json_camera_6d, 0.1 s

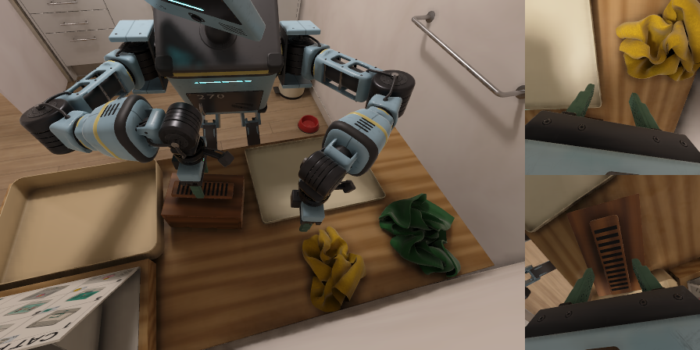R -163 17 642, -3 53 85, -2 85 -53, 68. L 110 109 651, -4 54 84, -3 84 -54, 63. Base. Camera 1519, 4 -54 -84
{"right": {"position": [-0.163, 0.017, 0.642], "rotation": [1.000, 0.027, 0.014, -0.015, 0.847, -0.531], "gripper": 0.068}, "left": {"position": [0.110, 0.109, 0.651], "rotation": [0.999, 0.047, 0.013, -0.033, 0.842, -0.538], "gripper": 0.063}, "base": [0.000, 0.000, 0.000]}

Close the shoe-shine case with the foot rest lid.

{"right": {"position": [-0.161, 0.000, 0.616], "rotation": [1.000, 0.027, 0.015, -0.015, 0.848, -0.530], "gripper": 0.068}, "left": {"position": [0.110, 0.109, 0.650], "rotation": [0.999, 0.047, 0.013, -0.033, 0.842, -0.539], "gripper": 0.063}, "base": [0.000, 0.000, 0.000]}
